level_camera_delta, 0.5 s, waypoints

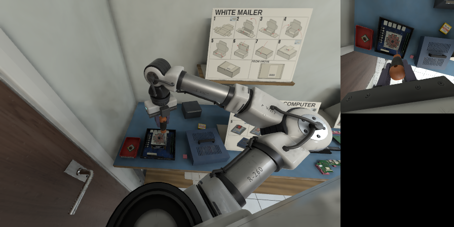R -33 374 321, 1 100 0, 90 -1 44, 31. Base. Head -16 45. Camera 620, 0 71 71, 100 0 0

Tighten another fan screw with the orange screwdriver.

R498500497498366500490 E500500
